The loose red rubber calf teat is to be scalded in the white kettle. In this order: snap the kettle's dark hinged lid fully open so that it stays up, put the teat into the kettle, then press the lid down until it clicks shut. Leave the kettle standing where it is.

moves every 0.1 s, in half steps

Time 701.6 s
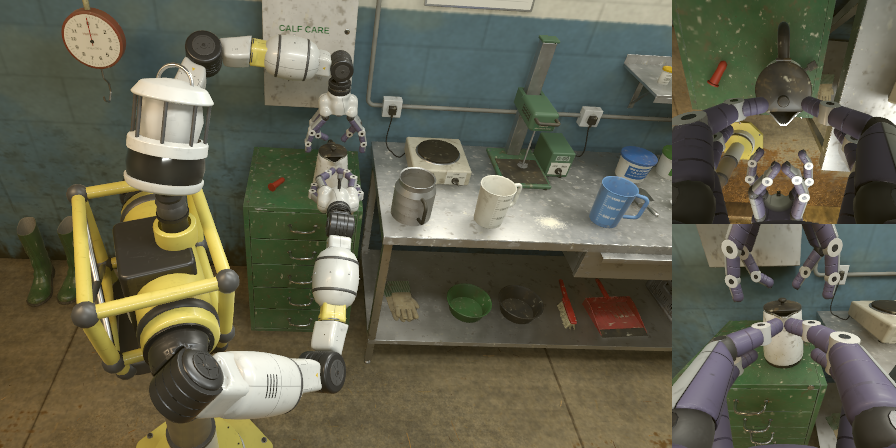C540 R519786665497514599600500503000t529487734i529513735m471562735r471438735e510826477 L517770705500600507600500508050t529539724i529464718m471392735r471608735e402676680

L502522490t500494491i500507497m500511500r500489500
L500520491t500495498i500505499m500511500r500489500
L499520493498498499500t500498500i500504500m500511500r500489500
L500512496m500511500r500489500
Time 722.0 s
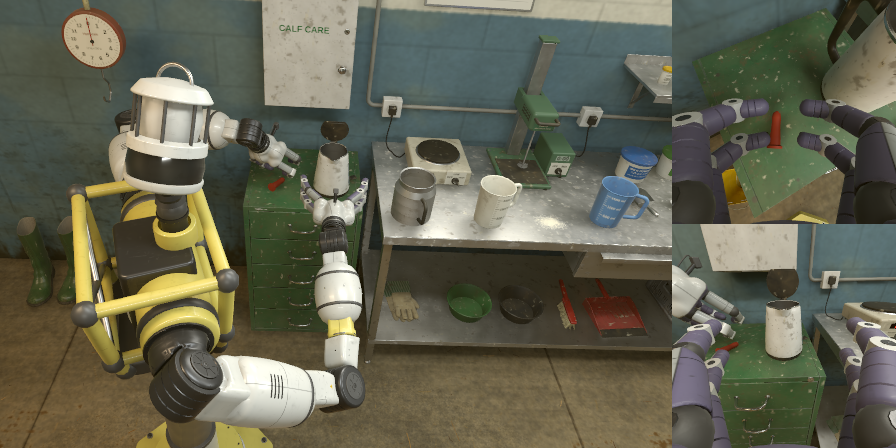C540 R517789657501506600600500499202t529383735i529617734m471617735r471383734e523823462 L463808715531577556588499452044t530535711i529465711m471465710r471535711e323762694

L473548501502504501500e464564473
L484538502e478540481
L492524499
L498512499
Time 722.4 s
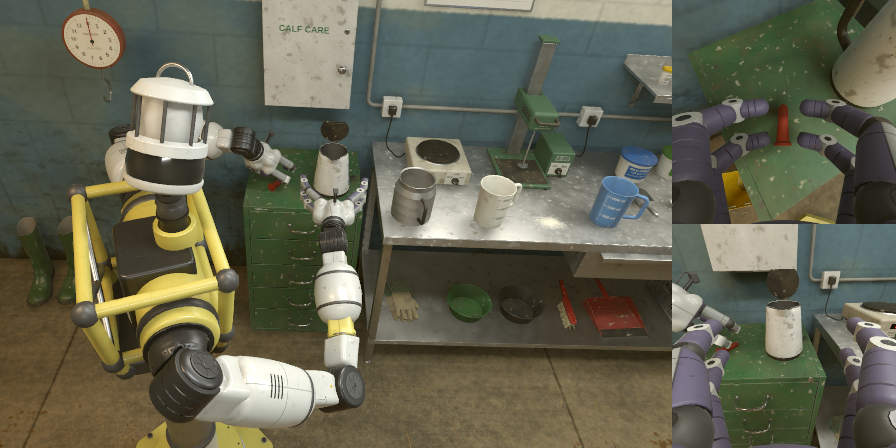C540 R517789657501506600600500499202t529383735i529617734m471617735r471383734e523823462 L459816715532577556587500450044t530535711i529465711m471465710r471535711e317772690

L500504500
hold
hold
hold
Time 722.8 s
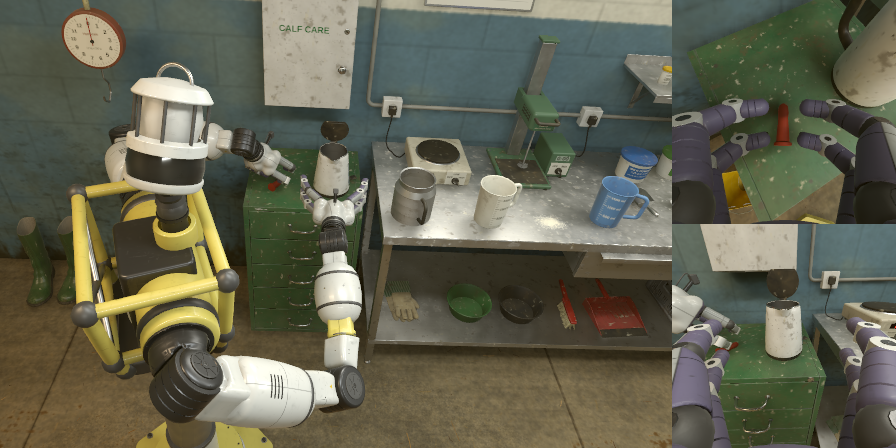C540 R517790657501506600600500499202t529383735i529617734m471617735r471383734e523823462 L459816715532577556587500450044t530535711i529465711m471465710r471535711e318772690

L502518505
L503536508
L503548512
L504546511
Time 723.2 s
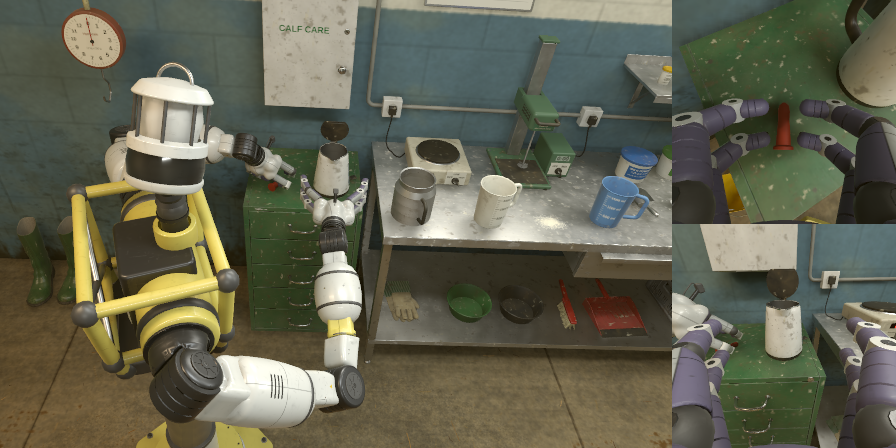C540 R517790657501506600600500499202t529383735i529617734m471617735r471383734e523823462 L459824717532577556587500451044t530535711i529465711m471465710r471535711e317773690

L503538508
L502528505
L501516503
L500506500
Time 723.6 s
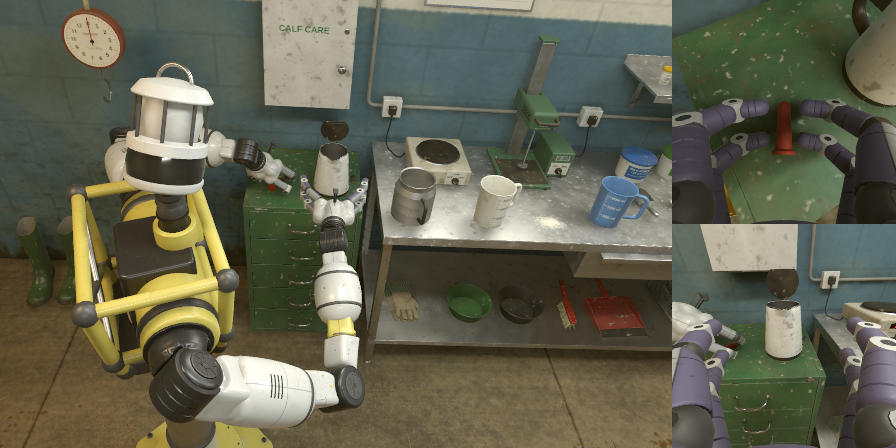C540 R517790657501506600600500499202t529383735i529617734m471617735r471383734e523823462 L460829718532577556587500451044t530535711i529465711m471465710r471535711e317773689

hold
hold
Lt500495500i500506500m500506500r500494500
Lt500488500i500512500m500512500r500488500
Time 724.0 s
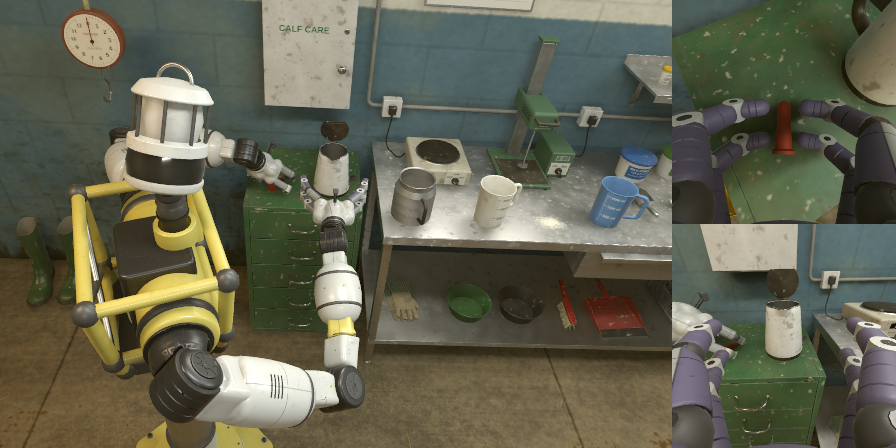C540 R517790657501506600600500499202t529383735i529617734m471617735r471383734e523823462 L460829718532577556587500450039t530532711i529468711m471467710r471532711e317774689

Li500512500r500488500
Lt500491500i500511500m500511500r500489500
Lt500494500i500506499m500505500r500495500
Lt500505499i500502498m500502498r500497498
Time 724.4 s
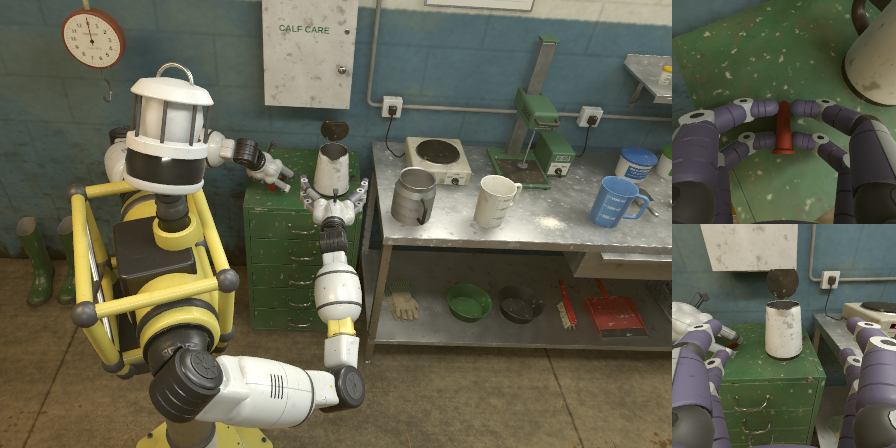C540 R517790657501506600600500499202t529383735i529617734m471617735r471383734e523823462 L460829718532577556587500450015t530520711i529480711m471476711r471524712e317774689

Lt500502497i500507495m500510494r500490494
Lt500496494i500515491m500518490r500482489
Lt500488493i500520488m500524487r500476486
Li500515492
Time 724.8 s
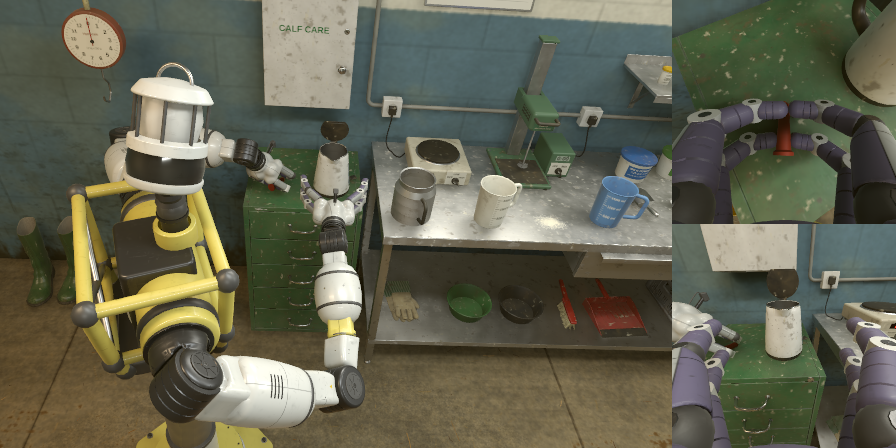C540 R517790657501506600600500499202t529383735i529617734m471617735r471383734e523823462 L460829718532577556587500450000t530518705i529493702m471478709r471521709e317774689

Lt500496498i500506497m500521488r500479488
Lt500501501i500500501m500516492r500484492
Lt500504502i500495503m500510495r500490495
Lt500507503i500490505m500504498r500495498
Lt500509504i500487507m500499501r500500501
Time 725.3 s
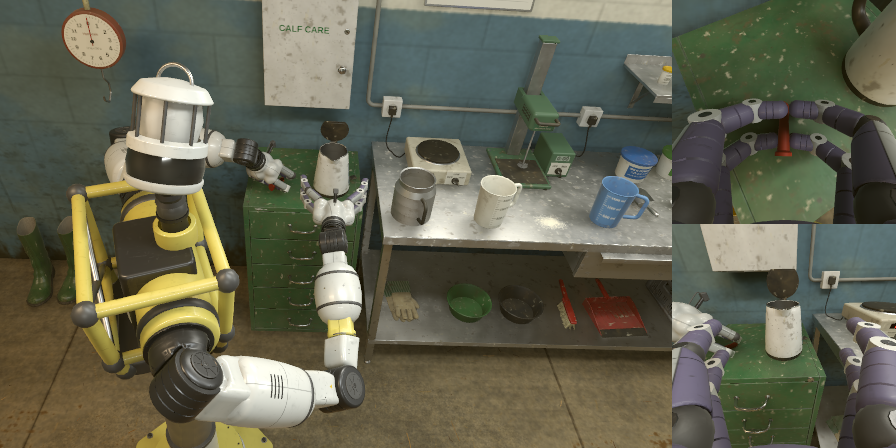C540 R517790657501506600600500499202t529383735i529617734m471617735r471383734e523823462 L460829718532577556587500450004t530520706i529491704m471480708r471520708e317774689

Lt500504502i500494503m500504499r500496499
Lt500497499i500504498m500511495r500490495
Lt500491495i500513492m500517491r500483491
Lt500492495i500512493m500518490r500482490
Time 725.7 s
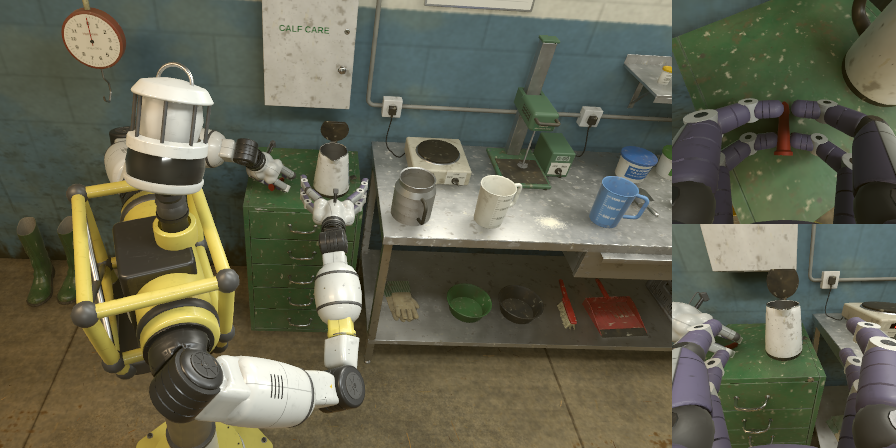C540 R517790657501506600600500499202t529383735i529617734m471617735r471383734e523823462 L460829718532577556587500450006t530520707i529489704m471479708r471520709e317774689

Lt500495497i500507496m500517491r500483491
L500496500t500500501i500501500m500515492r500485492
L502482501t500503502i500496503m500510495r500490495
L504462500t500506503i500491505m500505498r500495498
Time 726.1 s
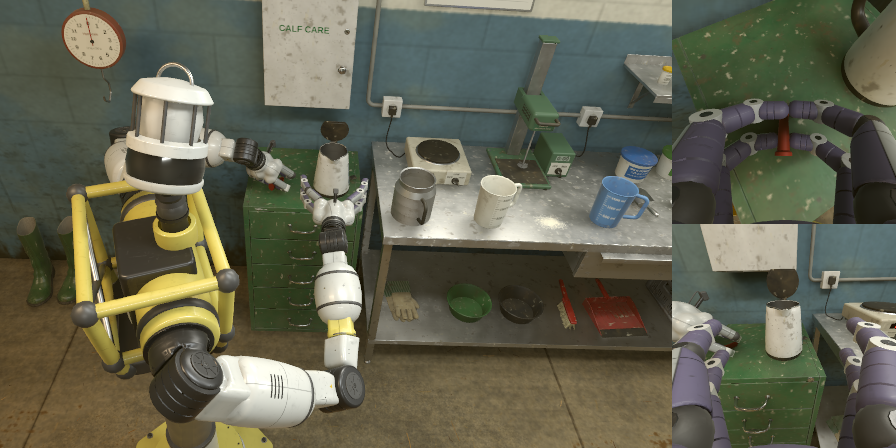C540 R517790657501506600600500499202t529383735i529617734m471617735r471383734e523823462 L460827718532577556587500450000t530518705i529494702m471480708r471519708e317774689

L509446500497498501500t500506503i500491505m500504499r500496499
L513436499495494502500t500501500i500499500m500510495r500490495
L523426502492490503500t500497499i500504498m500511494r500488494
L531420503489488504500t500495498i500507496m500514493r500486493
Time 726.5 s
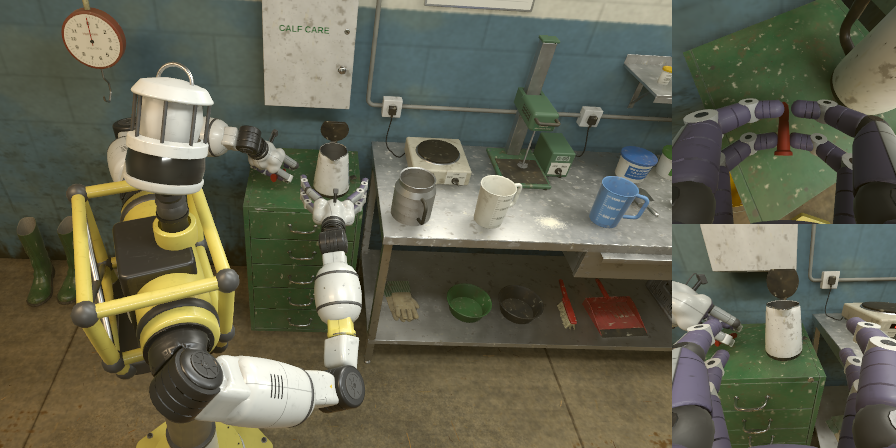C540 R517790657501506600600500499202t529383735i529617734m471617735r471383734e523824462 L462817718531578555588499453009t530522707i529487705m471479709r471520709e323764694

L536422503487488505500t500496498i500505497m500514493r500486492
L536432503487488505500t500498499r500486493e559344524
L537442501488488503500t500501500i500499501m500512494r500488494e558374513
L544442500485486504500t500502501m500511495r500489495e571384508
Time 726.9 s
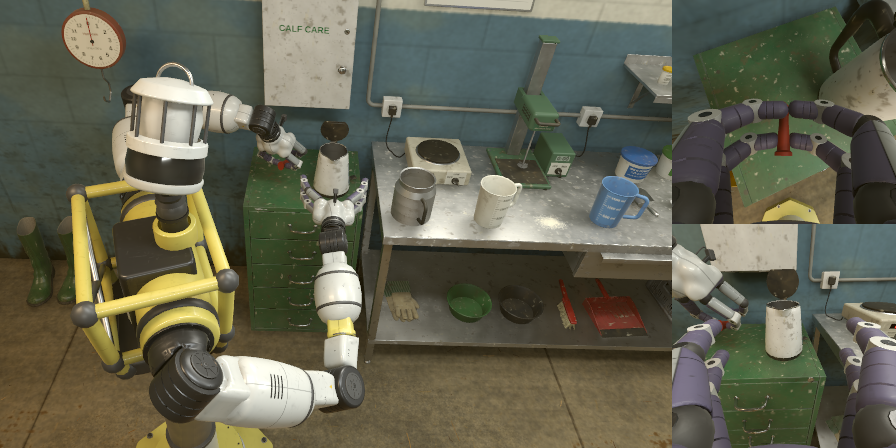C540 R517789657501506600600500499202t529383735i529617734m471617735r471383734e523824462 L470801718523584550593498462000t530518705i529493702m471480708r471520708e335733699

L553434500483484503500i500497502m500510495r500490495
L559428496483482503500
L565422492483482503500t500501501i500498501m500509496
L569422487482482505500r500491496
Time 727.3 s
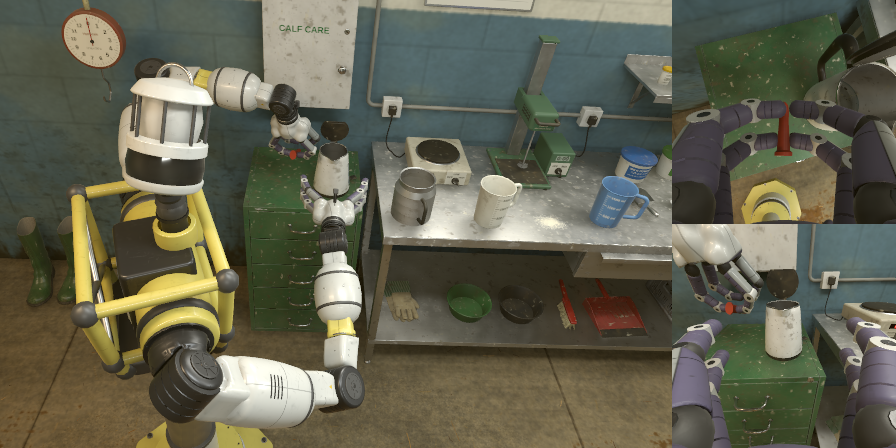C540 R517790657501506600600500499202t529383735i529617734m471617735r471383734e523824462 L481786716514590542597497475004t530520706i529490704m471480708r471520708e353707698

L573426480485484504500
L579432474486486502500r500490495e597424475
L584444470488486503500m500510495e599438474
L585462472488486503500
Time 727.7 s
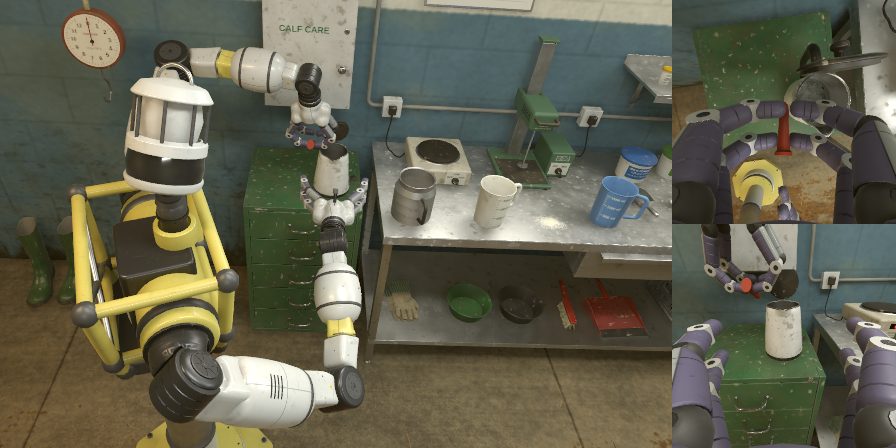C540 R517789657501506600600500499202t529383735i529617734m471617735r471383734e522824462 L495773711507594533599498486005t530520707i529490704m471479708r471520709e375689692

L582478478488486501500
L576488488488486501500
L564500504489488500500
L547508517492492499500
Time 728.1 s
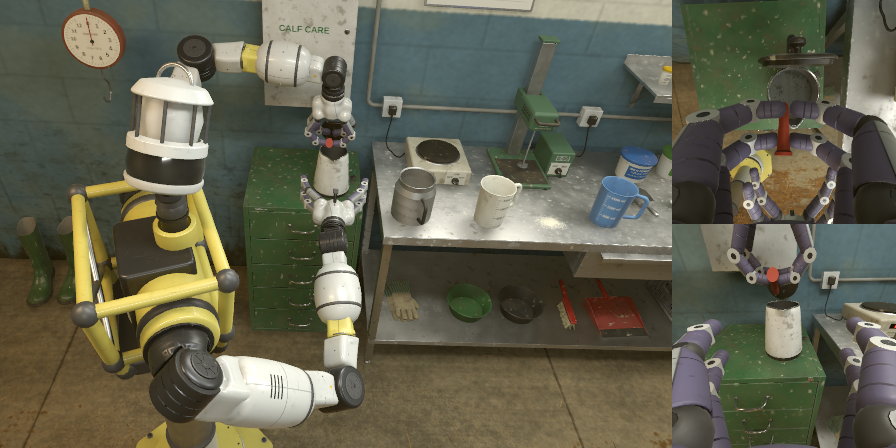C540 R517790657501506600600500499202t529383735i529617734m471617735r471383734e522824462 L513769707500597523600501498005t530520707i529490704m471480708r471520709e396683686

L525510527496494498500e526514501
L510508526
L502506516502500496500
L499502506
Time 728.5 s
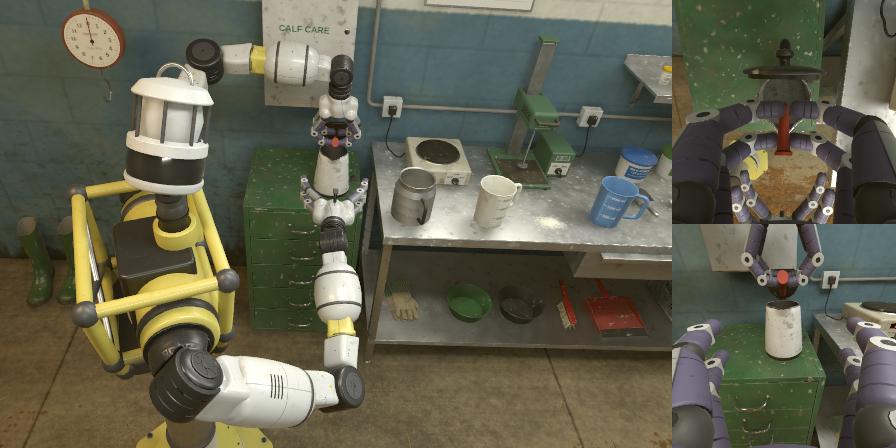C540 R517790657501506600600500499202t529383735i529617734m471617735r471383734e523824462 L517771711499598520600501501005t530520707i529490704m471480708r471520709e400685686

hold
hold
L499500502500500500500
hold
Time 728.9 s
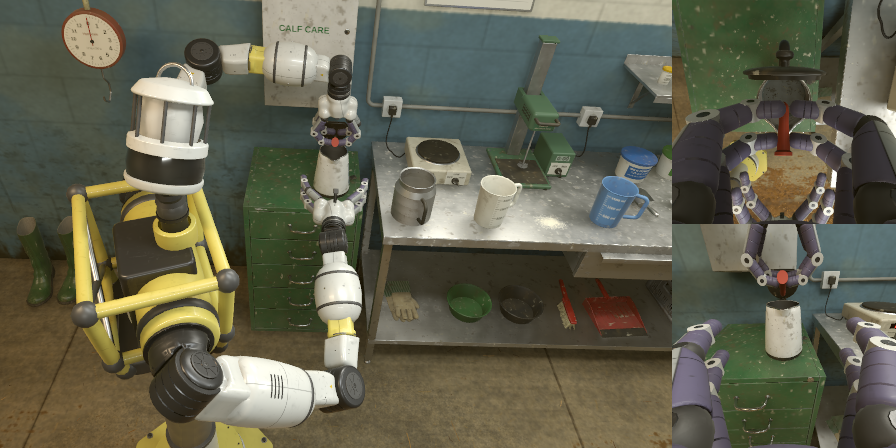C540 R517790657501506600600500499202t529383735i529617734m471617735r471383734e523823462 L517771711500598521600500500005t530520707i529490704m471480708r471520709e399685686

hold
L500512511
L499524522
L500536530
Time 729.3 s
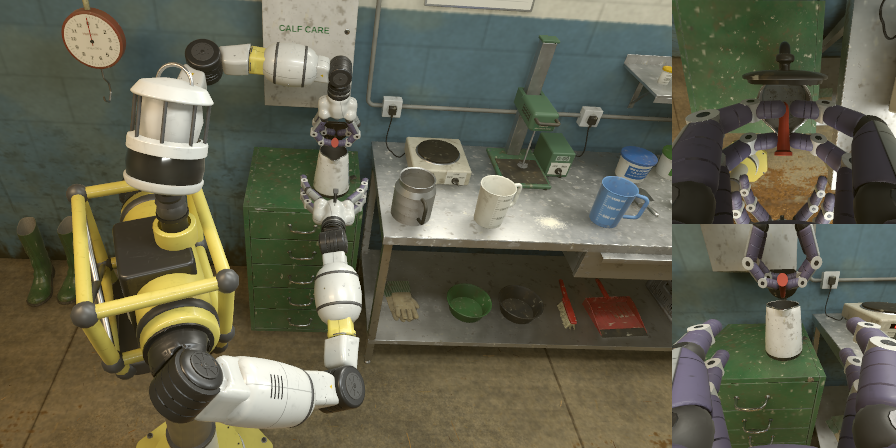C540 R517790657501506600600500499202t529383735i529617734m471617735r471383734e523823462 L517773713500598521600500500005t530520707i529490704m471480708r471520709e400686687

L501538531
L500538524
L500536520
L499532513
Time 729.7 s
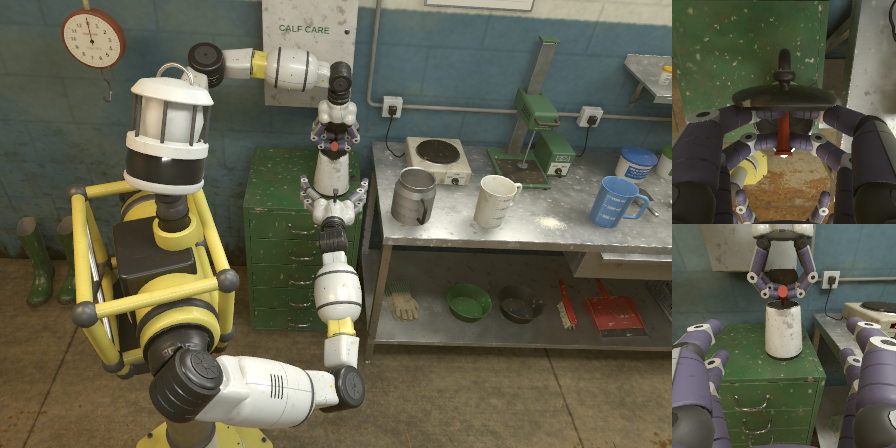C540 R517790657501506600600500499202t529383735i529617734m471617735r471383734e523824462 L517781718499598520600500500005t530520707i529490704m471480708r471520709e401689688

L499524506
L499514502
hold
hold
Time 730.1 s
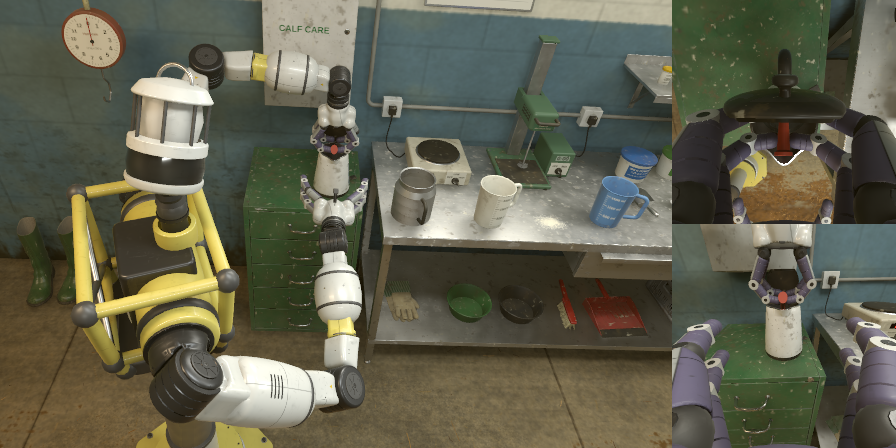C540 R517790657501506600600500499202t529383735i529617734m471617735r471383734e523823462 L517785720500598521600500500005t530520707i529490704m471480708r471520709e401690689

L500498500500498500500
hold
L500500500500500500500
L500500500e498508504
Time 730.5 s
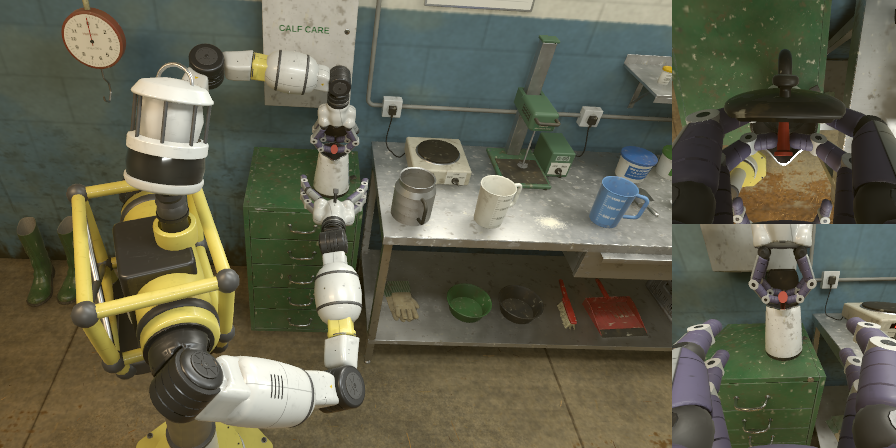C540 R517790657501506600600500499202t529383735i529617734m471617735r471383734e523823462 L517785720500598521600500501005t530520707i529490704m471480708r471520709e401690688

Lt500502500i500497501m500507496r500493496
Lt500508502i500487504m500497500r500503499
Lt500513504i500478506m500488502r500513502
Lt500512504i500478505m500486502r500515502
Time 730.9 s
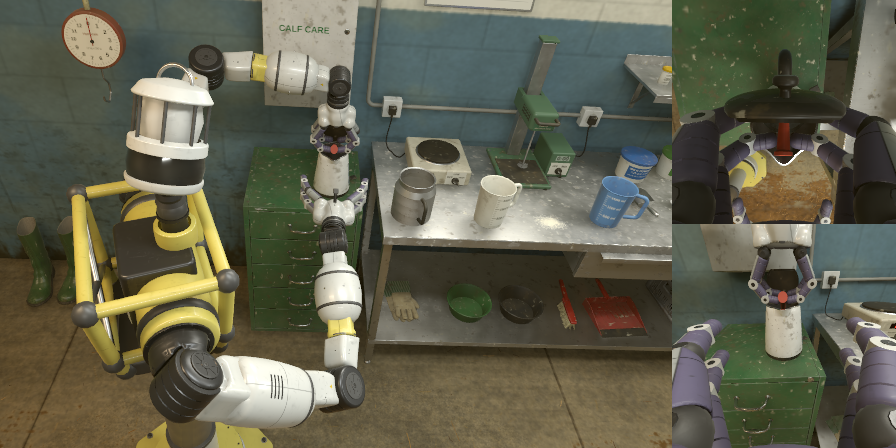C540 R517790657501506600600500499202t529383735i529617734m471617735r471383734e523824462 L517785720500598521600500501023t530527709i529479708m471476709r471523708e401691689

Li500486503m500488502r500513502
Lt500503500m500494501r500506501
Lm500498500r500501500
hold
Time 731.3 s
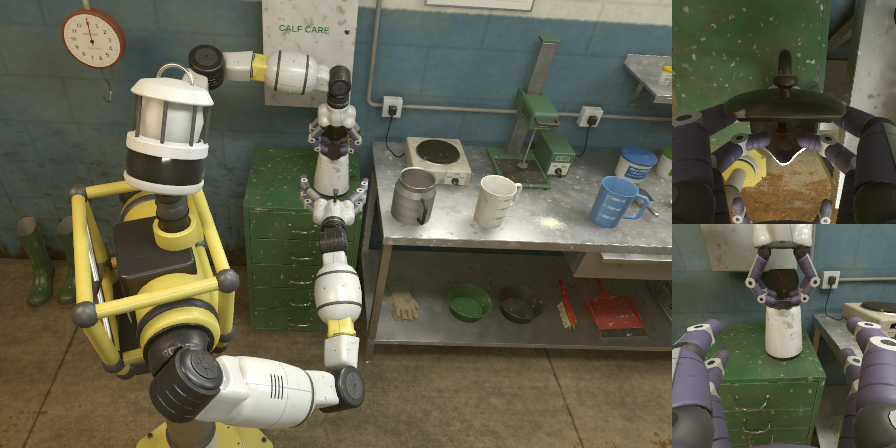C540 R517790657501506600600500499202t529383735i529617734m471617735r471383734e523824462 L517785720500598521600500501044t530535710i529466711m471465711r471535710e401691689

hold
hold
hold
hold
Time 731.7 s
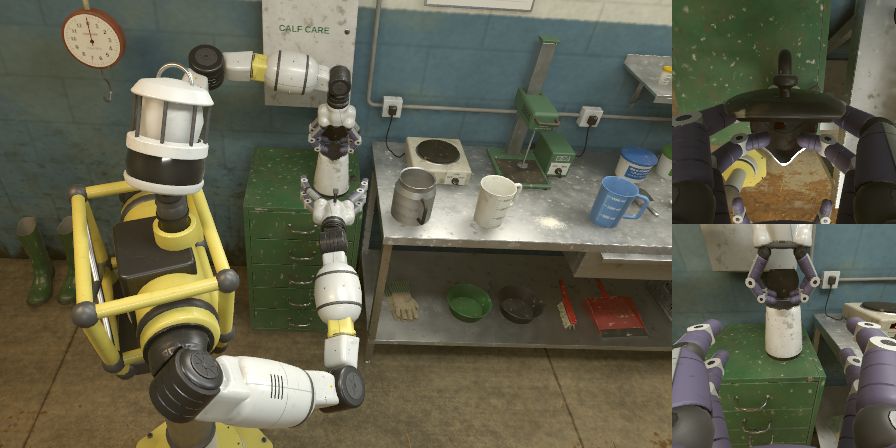C540 R517790657501506600600500499202t529383735i529617734m471617735r471383734e523824462 L517785720500598521600500501044t530535710i529466711m471465710r471535710e401691689

hold
hold
hold
L501490494509500500500
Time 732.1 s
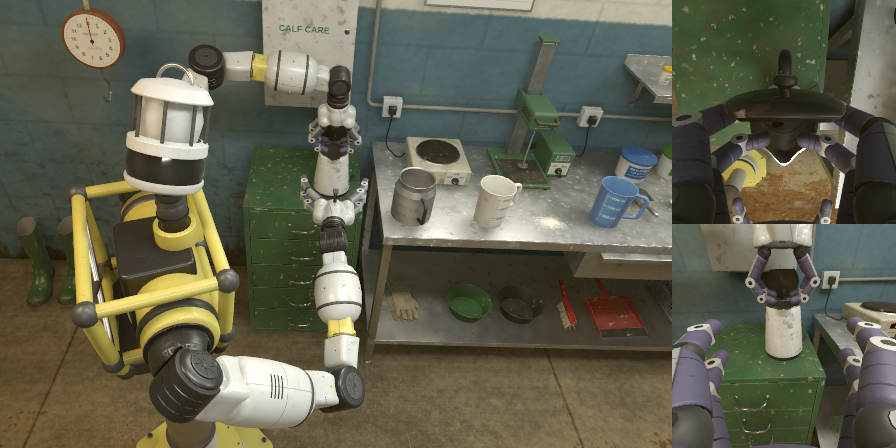C540 R517790657501506600600500499202t529383735i529617734m471617735r471383734e523824462 L517785720500598521600500501044t530535710i529466711m471465710r471535710e401691689

L500478489518500499500
L501464483526500501500
L499458482528500501500
L500448485528500501500
